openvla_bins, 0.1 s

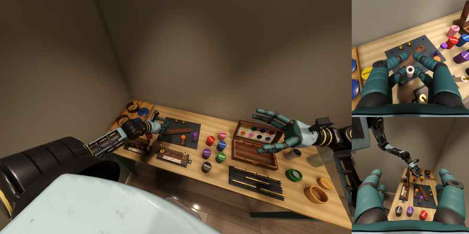R 284 44 400, -97 -9 23, 20 -84 50, 112, tips 19 -66 131, 19 66 131, -19 66 131, -19 -66 131. L -65 42 692, 54 -5 84, 73 53 -43, 8, tips 19 12 131, 19 -12 131, -19 -15 132, -19 15 132. Base. Camera 748, 0 -63 -78

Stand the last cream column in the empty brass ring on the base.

128 128 128 128 128 128 255 128 128 128 128 128 128 128 128 128 128 128 128 127 135 118 128 129 130 18 128 128 128 128 128 128 128 128 128 128 128 128 128 128 128
